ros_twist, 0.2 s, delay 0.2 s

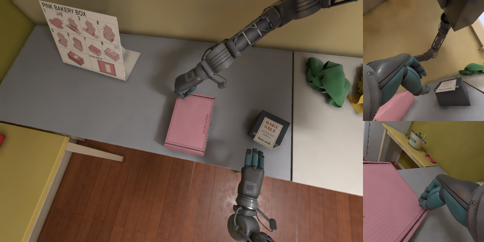R 646 -42 902, 17 6 -98, 91 38 18, 0, tips 15 41 124, 22 51 126, 4 49 125, -12 51 121. L 344 174 925, -18 -79 -58, -13 60 -79, 30, tips 15 -25 124, 21 -69 126, 4 -69 125, -13 -69 122. Base. Camera 541 273 1545, 14 -29 -95, -98 -18 -9

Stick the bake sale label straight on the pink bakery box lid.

right_twist: {linear: {x: 0.048, y: -0.035, z: 0.007}, angular: {x: 0.00, y: 0.00, z: 0.15}}
right_gripper: {position: 0.000}
right_thumb: {thumb_x: 0.000, thumb_y: 0.000, thumb_z: 0.000}
right_index: {index_x: 0.000, index_y: 0.000, index_z: 0.000}
right_middle: {middle_x: 0.000, middle_y: 0.000, middle_z: 0.000}
right_ring: {ring_x: 0.000, ring_y: 0.000, ring_z: 0.000}
left_twist: {linear: {x: -0.041, y: -0.038, z: -0.011}, angular: {x: 0.28, y: -0.39, z: -0.49}}
left_gripper: {position: 0.030}
left_thumb: {thumb_x: 0.000, thumb_y: 0.000, thumb_z: 0.000}
left_index: {index_x: 0.000, index_y: 0.000, index_z: 0.000}
left_middle: {middle_x: 0.000, middle_y: 0.000, middle_z: 0.000}
left_ring: {ring_x: 0.000, ring_y: 0.000, ring_z: 0.000}
cmd_vel: {linear: {x: 0.000, y: 0.000}, angular: {z: 0.00}}
